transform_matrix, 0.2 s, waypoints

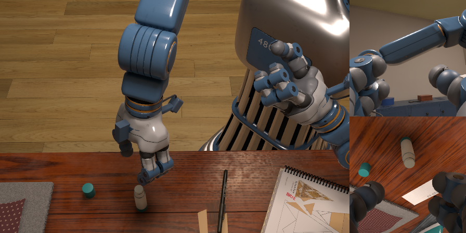R 671 30 924, 26 8 -96, 6 99 10, 46, tips 0 -35 116, 15 33 118, -15 33 118. L 450 133 1078, 32 -69 64, -91 -42 0, 41, tips 0 33 116, 15 -31 117, -15 -31 117. Camera 868 326 1501, -43 -44 -79, -71 70 0
right matrix: -0.965 0.056 0.258 0.671 0.080 0.993 0.083 0.030 -0.252 0.101 -0.963 0.924; gripper: 0.046; thumb: 0.000 -0.035 0.116; index: 0.015 0.033 0.118; middle: -0.015 0.033 0.118
left matrix: -0.269 -0.909 0.319 0.450 0.585 -0.418 -0.695 0.133 0.765 0.000 0.644 1.078; gripper: 0.041; thumb: 0.000 0.033 0.116; index: 0.015 -0.031 0.117; middle: -0.015 -0.031 0.117

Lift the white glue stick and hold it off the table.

right matrix: -0.965 0.056 0.258 0.671 0.080 0.993 0.083 0.030 -0.251 0.101 -0.963 0.908; index: 0.015 0.034 0.117; middle: -0.015 0.034 0.117
left matrix: -0.269 -0.909 0.319 0.450 0.585 -0.418 -0.695 0.133 0.765 0.000 0.644 1.062; gripper: 0.042; index: 0.015 -0.032 0.118; middle: -0.015 -0.032 0.118
